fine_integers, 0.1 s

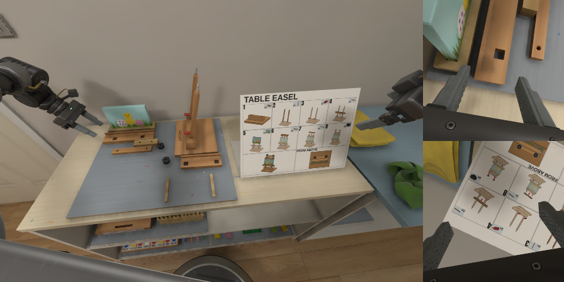R 531 -360 1054, 57 0 -82, -63 64 -44, 110. L 549 569 843, 14 -55 -82, -97 -25 0, 59. Camera 129 12 1299, 68 11 -73, 15 -99 0
53096,-36014,105431,-10820,23264,-3424,11000,54905,56947,84320,21252,-16507,6605,5896

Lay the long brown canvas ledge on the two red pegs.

53079,-35997,105443,-10818,23265,-3422,11000,54861,56728,83401,21334,-16423,6630,5896
